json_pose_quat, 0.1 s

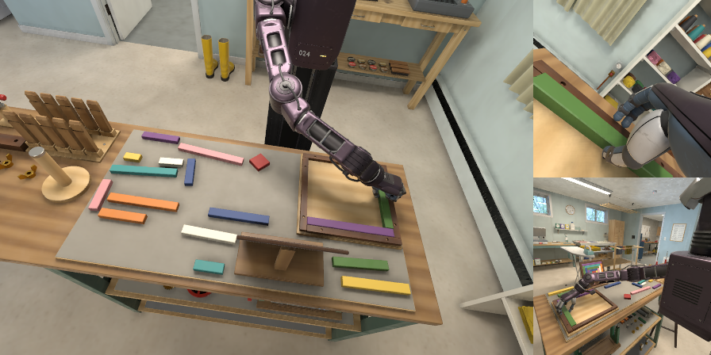R 505 264 45, 0 29 -96, 1 96 29, 32, tips 12 16 105, 20 61 106, 5 61 105, -9 34 55, -19 34 49. Base. Camera 957 -102 665, -59 1 -81, -11 99 9
{"arm": {"position": [0.505, 0.264, 0.045], "rotation": [0.002, -0.005, -0.989, -0.145], "gripper": 0.032, "thumb": [0.012, 0.016, 0.105], "index": [0.020, 0.061, 0.106], "middle": [0.005, 0.061, 0.105], "ring": [-0.009, 0.034, 0.055], "little": [-0.019, 0.034, 0.049]}, "base": [0.000, 0.000, 0.000]}

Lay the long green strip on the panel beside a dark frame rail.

{"arm": {"position": [0.505, 0.259, 0.048], "rotation": [-0.001, -0.004, -0.991, -0.136], "thumb": [0.012, 0.017, 0.104], "middle": [0.006, 0.061, 0.105], "ring": [-0.009, 0.033, 0.055], "little": [-0.018, 0.034, 0.049]}}
